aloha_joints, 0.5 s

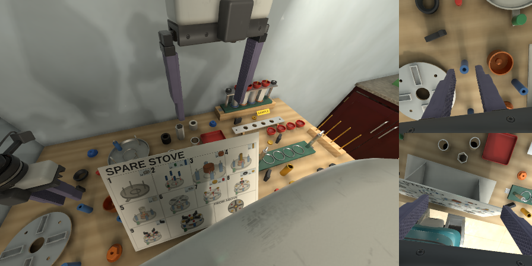R joints 135 40 -98 110 -51 98 -109, 342 -149 1198, 0 0 -100, 0 -100 0, 128. L joints 112 59 -123 116 93 -72 47, 410 282 937, 3 0 -100, -12 -99 0, 35. Torso joints 402. Base. Head -24 49. Camera 141 -32 1368, 60 -27 -75, -41 -91 0
[1.958, 1.034, -2.147, 2.025, 1.625, -1.257, 0.812, 0.28, 2.350, 0.691, -1.705, 1.919, -0.882, 1.712, -1.904, 1.00, 0.402, 0.000, 0.000, 0.000, -0.418, 0.849]

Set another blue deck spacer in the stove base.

[1.878, 1.034, -2.160, 2.013, 1.576, -1.215, 0.814, 0.28, 2.353, 0.689, -1.704, 1.915, -0.880, 1.715, -1.905, 1.00, 0.400, 0.000, 0.000, 0.000, -0.418, 0.849]
